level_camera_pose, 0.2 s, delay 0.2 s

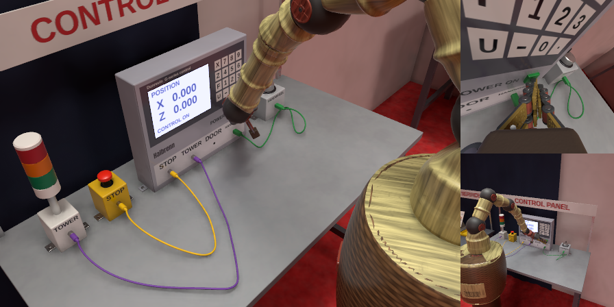R 27 749 1140, 7 58 81, 84 -47 26, 0. Base. Camera 1735, -1 63 78, 100 2 0
R507687535507558581584453526000 B500500500

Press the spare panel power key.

R509687533506557582584453526040
